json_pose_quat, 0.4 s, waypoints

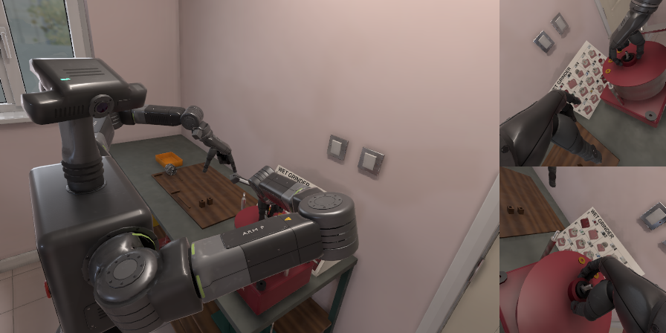R 493 11 251, 0 0 -100, 88 48 0, 41, tips 15 17 124, 24 73 126, 6 74 125, -10 42 56, -22 41 51. L 462 261 334, 0 0 -100, -88 48 0, 69, tips 16 10 124, 16 -105 124, 6 -44 74, -10 -40 66, -22 -39 59. Base. Camera -61 -550 812, 58 70 -43, 79 -60 8
{"right": {"position": [0.493, 0.011, 0.251], "rotation": [0.000, 0.509, 0.861, -0.001], "gripper": 0.041, "thumb": [0.015, 0.017, 0.124], "index": [0.024, 0.073, 0.126], "middle": [0.006, 0.074, 0.125], "ring": [-0.010, 0.042, 0.056], "little": [-0.022, 0.041, 0.051]}, "left": {"position": [0.462, 0.261, 0.334], "rotation": [0.002, 0.508, -0.861, 0.000], "gripper": 0.069, "thumb": [0.016, 0.010, 0.124], "index": [0.016, -0.105, 0.124], "middle": [0.006, -0.044, 0.074], "ring": [-0.010, -0.040, 0.066], "little": [-0.022, -0.039, 0.059]}, "base": [0.000, 0.000, 0.000]}

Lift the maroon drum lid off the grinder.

{"right": {"position": [0.493, 0.011, 0.261], "gripper": 0.027, "thumb": [0.017, 0.047, 0.117], "index": [0.022, 0.058, 0.122], "middle": [0.006, 0.059, 0.121], "little": [-0.021, 0.041, 0.051]}, "left": {"gripper": 0.072, "thumb": [0.015, 0.012, 0.123], "little": [-0.021, -0.039, 0.059]}}
